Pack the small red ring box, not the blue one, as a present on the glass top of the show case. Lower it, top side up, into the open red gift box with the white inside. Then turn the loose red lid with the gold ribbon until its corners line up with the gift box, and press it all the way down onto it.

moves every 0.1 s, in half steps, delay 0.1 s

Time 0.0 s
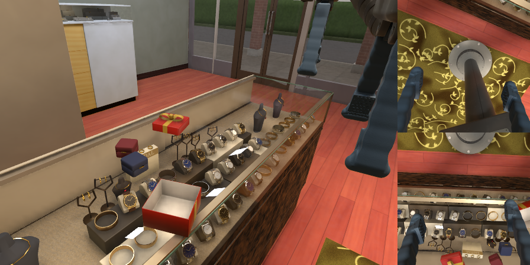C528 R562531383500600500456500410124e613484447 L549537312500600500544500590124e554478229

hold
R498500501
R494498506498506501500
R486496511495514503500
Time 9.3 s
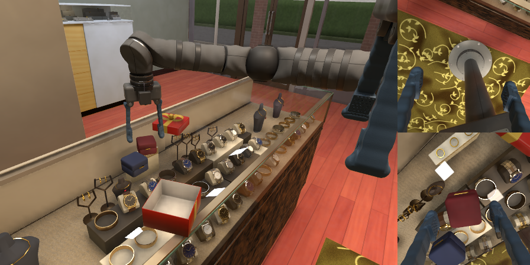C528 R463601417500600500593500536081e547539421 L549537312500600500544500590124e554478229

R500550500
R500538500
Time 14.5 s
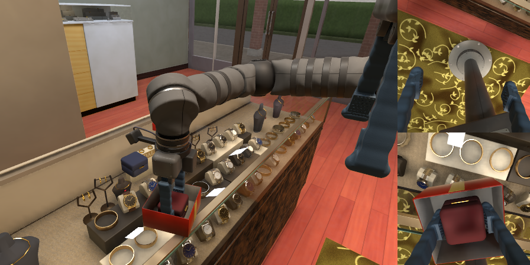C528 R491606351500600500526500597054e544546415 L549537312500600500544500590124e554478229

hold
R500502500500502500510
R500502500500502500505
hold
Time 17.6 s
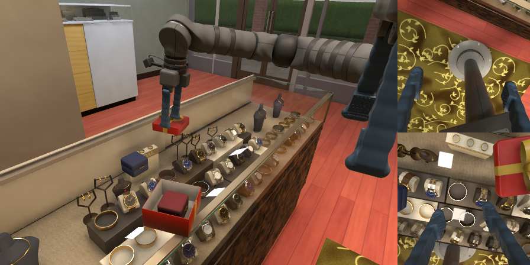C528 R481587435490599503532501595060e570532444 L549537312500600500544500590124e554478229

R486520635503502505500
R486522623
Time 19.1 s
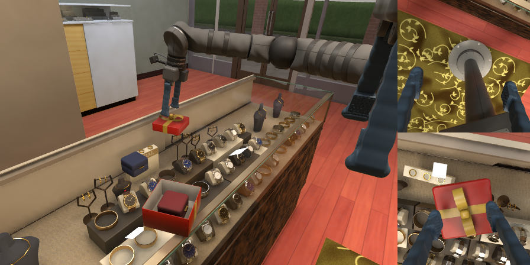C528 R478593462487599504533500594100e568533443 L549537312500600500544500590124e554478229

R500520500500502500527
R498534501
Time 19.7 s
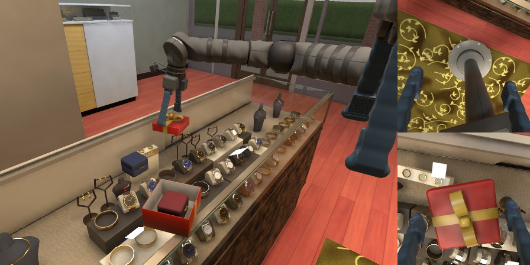C528 R477602462487599505534500594124e568537443 L549537312500600500544500590124e554478229

R498534501
R500520500
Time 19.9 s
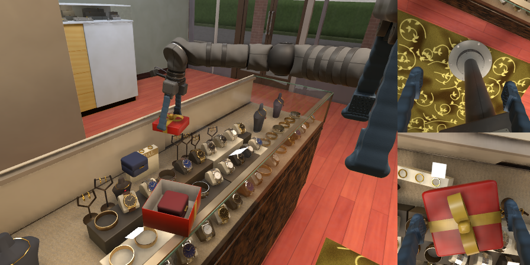C528 R477606462487599505534500594124e568539442 L549537312500600500544500590124e554478229

hold
hold
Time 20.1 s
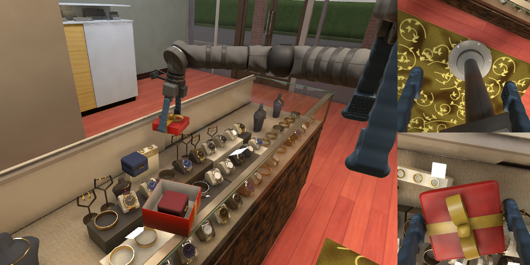C528 R477607462487599505534500594124e568539442 L549537312500600500544500590124e554478229

hold
R500500500500500500485
hold
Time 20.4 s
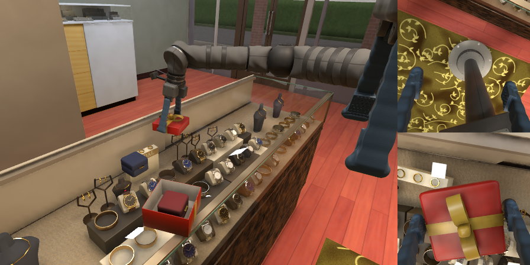C528 R477607462487599505534500594123e568539442 L549537312500600500544500590124e554478229

hold
hold
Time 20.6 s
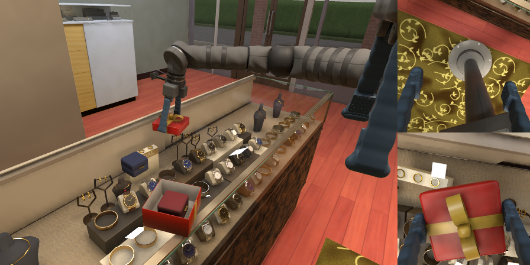C528 R477607462487599505534500594112e568539442 L549537312500600500544500590124e554478229

R500498500
R500488500
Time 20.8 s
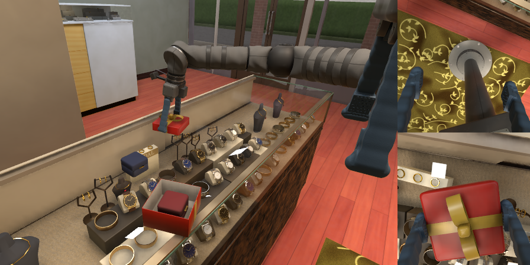C528 R477607462487599505534500594111e568539442 L549537312500600500544500590124e554478229

R501472497
R503454479
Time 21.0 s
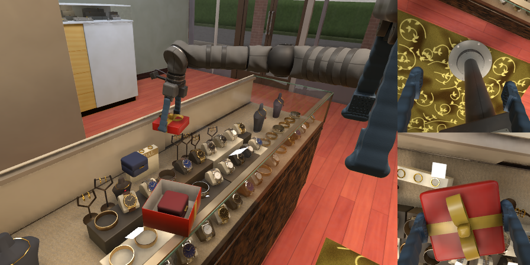C528 R477605462487599505534500594111e568538443 L549537312500600500544500590124e554478229

R507442455500498500500
R513446420
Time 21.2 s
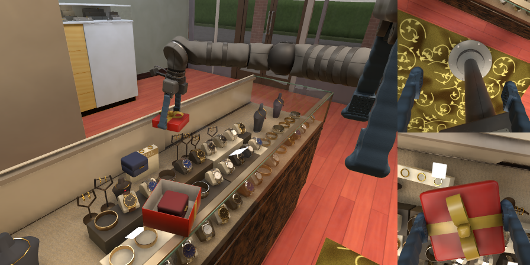C528 R478599458486599505533500594111e569537444 L549537312500600500544500590124e554478229

R519454393
R523466372499498498500
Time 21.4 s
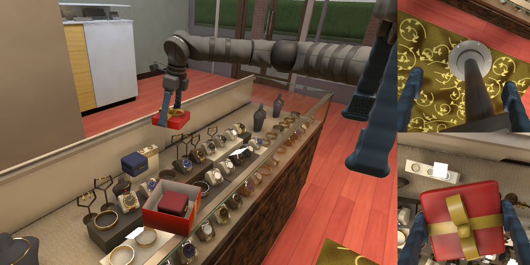C528 R480596448486599505533500594111e571535445 L549537312500600500544500590124e554478229

R523470365499498498500
R523474362499496498500
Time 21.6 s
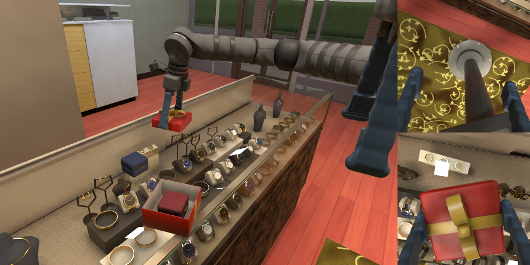C528 R481593437486599505532500595111e573535446 L549537312500600500544500590124e554478229

R523474362
R523476362
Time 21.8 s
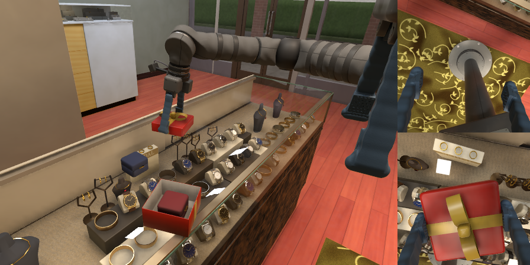C528 R483591426486599505531499595111e572534446 L549537312500600500544500590124e554478229

R523476362499498498500
R523480362499496498500
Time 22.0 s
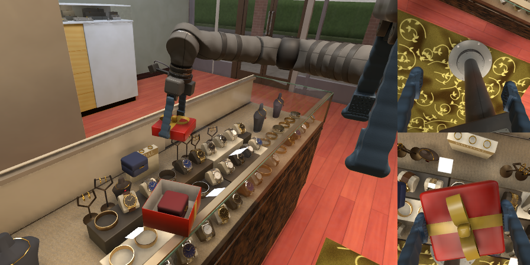C528 R485590417486599505531499595111e571534445 L549537312500600500544500590124e554478229

R524484359
R524490359497496499500
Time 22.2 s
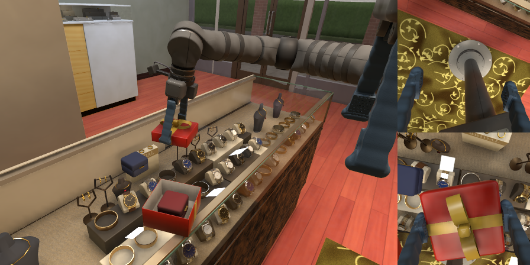C528 R487588406487599505530499595111e568534443 L549537312500600500544500590124e554478229

R522492360
R523496362
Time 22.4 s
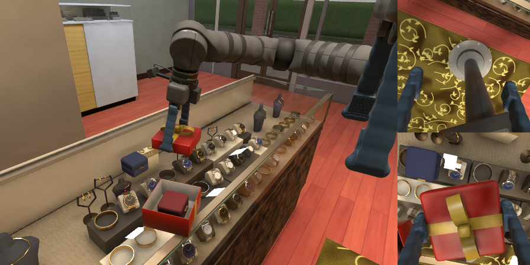C528 R489587391486599504529500596111e564534440 L549537312500600500544500590124e554478229

R525496361500498500500
R525496361500496500500
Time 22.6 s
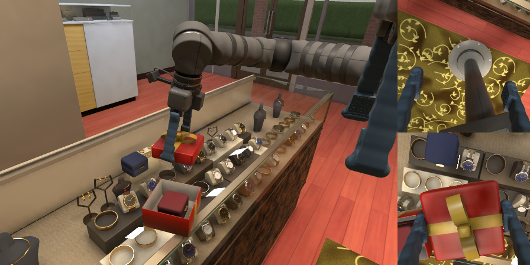C528 R491587380486599504529500596111e560534437 L549537312500600500544500590124e554478229

R523496362
R523498372
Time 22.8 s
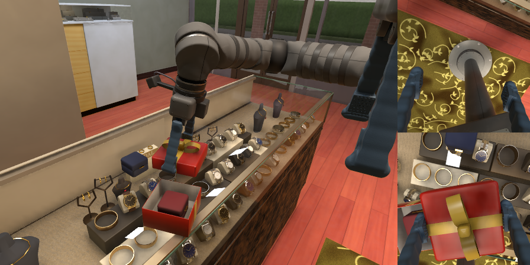C528 R493587371486599504528500596111e555535432 L549537312500600500544500590124e554478229

R520498386499498498500
R515498412
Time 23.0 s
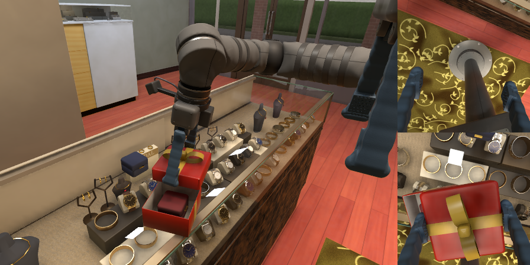C528 R495587359486599504527499596111e550535426 L549537312500600500544500590124e554478229

R510498437e472510463
R506500465
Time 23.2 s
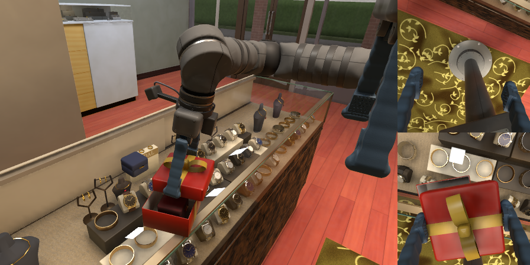C528 R496587355487599504527499596111e548535423 L549537312500600500544500590124e554478229

R503500482498498501500
hold
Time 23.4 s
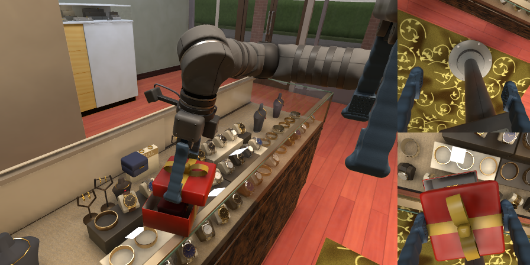C528 R496587353487599504527500596111e547536422 L549537312500600500544500590124e554478229

hold
R500500500
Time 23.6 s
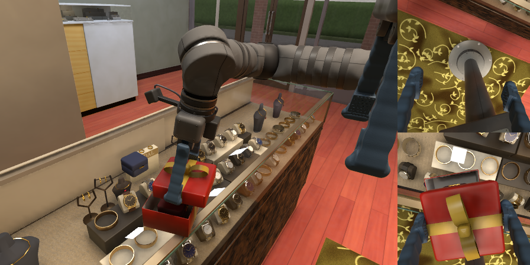C528 R496587353486599504526500597111e547536421 L549537312500600500544500590124e554478229

hold
R497500499
R492502498497500499500
R479504497496500500500
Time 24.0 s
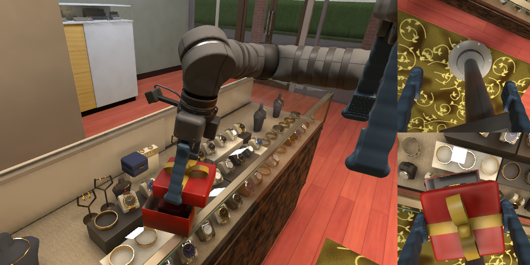C528 R496587353486599503526500597111e547536421 L549537312500600500544500590124e554478229

R468510494494500502500
R464516492492500503500
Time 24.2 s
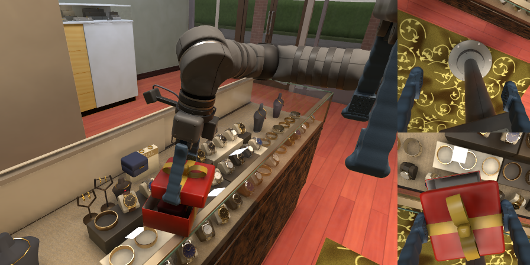C528 R494587353486599502526502596111e546537421 L549537312500600500544500590124e554478229

R471524495
R482528497
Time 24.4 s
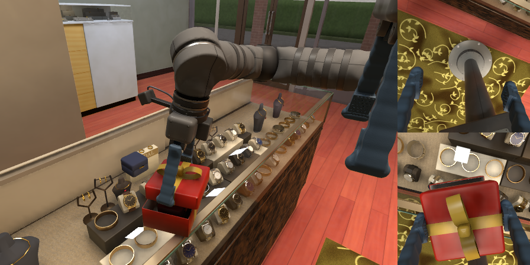C528 R491588352486599500526504596111e546539420 L549537312500600500544500590124e554478229

R493524500498500501500
R497516499
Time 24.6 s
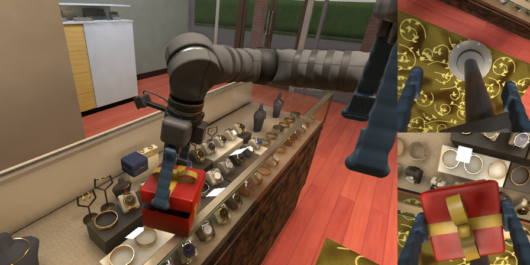C528 R490591352486599499526505596111e546540420 L549537312500600500544500590124e554478229

hold
hold
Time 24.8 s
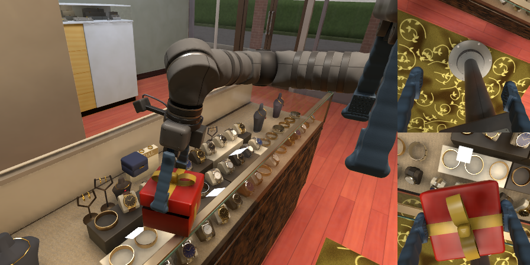C528 R490592352486599499526505596111e546541420 L549537312500600500544500590124e554478229

hold
R500502500
R500504500
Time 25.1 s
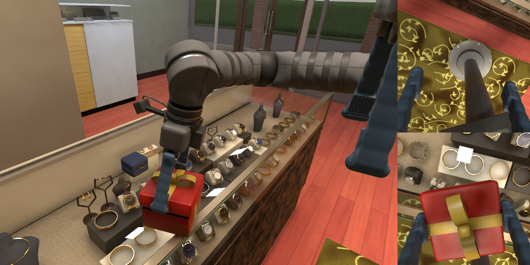C528 R490592352485599499526505596111e546541420 L549537312500600500544500590124e554478229

R500506500
R500508500
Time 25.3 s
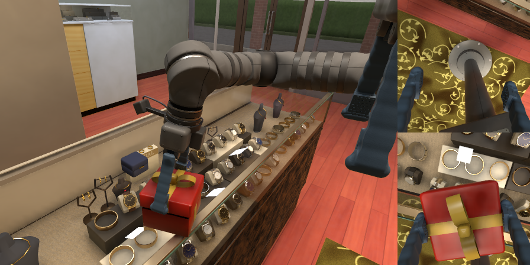C528 R490593352485599499526505596111e546541420 L549537312500600500544500590124e554478229

R500508500
R499506498
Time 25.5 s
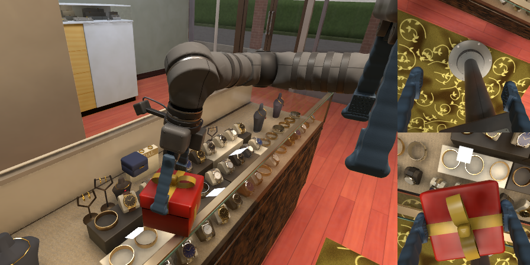C528 R490594352485599499526505596111e546541420 L549537312500600500544500590124e554478229

hold
R500502496
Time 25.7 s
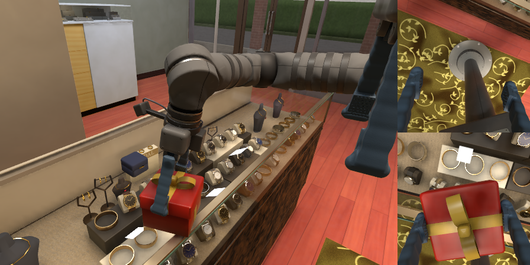C528 R489594352485599499526505596111e546541420 L549537312500600500544500590124e554478229

hold
R500502496502500499500
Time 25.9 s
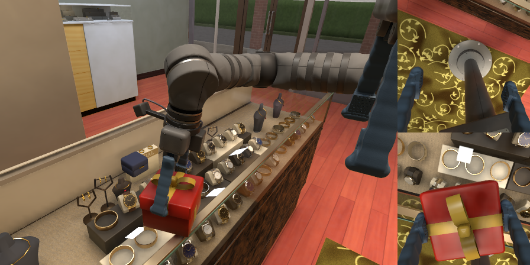C528 R489594351485599499526505596111e546542420 L549537312500600500544500590124e554478229

R500502496503500498500
R501504497506500498500
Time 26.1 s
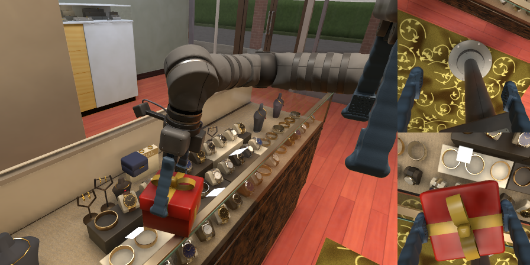C528 R489594351486599500526504596111e546541419 L549537312500600500544500590124e554478229

R499506498506500498500
R500508500506500498500
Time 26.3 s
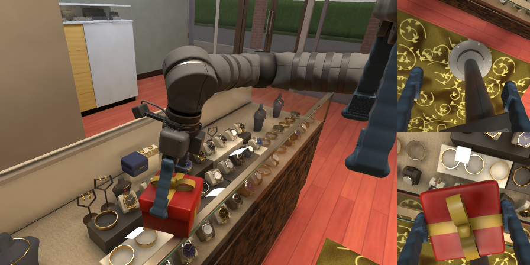C528 R489595351486599502526502596111e545541418 L549537312500600500544500590124e554478229

R500510500
R500512500
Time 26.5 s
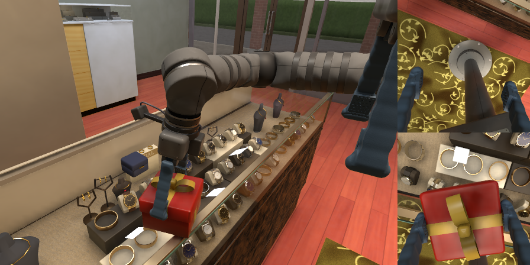C528 R489595351487599503526501596111e545541418 L549537312500600500544500590124e554478229

R500516500
R500518500
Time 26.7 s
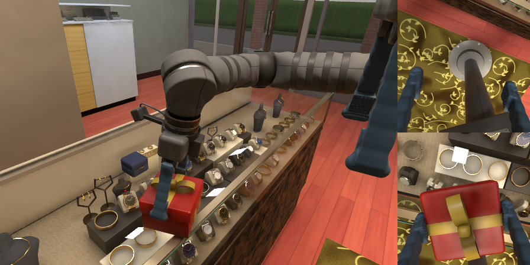C528 R489596351487599503526500596111e545541417 L549537312500600500544500590124e554478229

R500520500
R500520500
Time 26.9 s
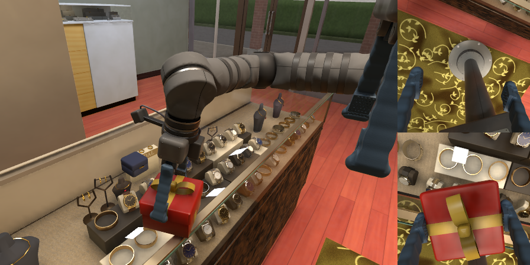C528 R489597351487599503526500596111e545542417 L549537312500600500544500590124e554478229

R500520500
R501520502
